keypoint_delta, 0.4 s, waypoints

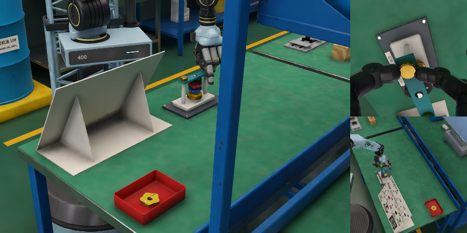R 128 664 1614, 2 100 -2, 41 -3 -91, 18, tips 0 -23 157, 30 94 177, 0 18 160, -30 95 176. Base. Camera 1640, 1 47 88, 100 -2 0

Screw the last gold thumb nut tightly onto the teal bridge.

R501500501515499487478500510t500508496i500500500m500486493r500500500 B500500500
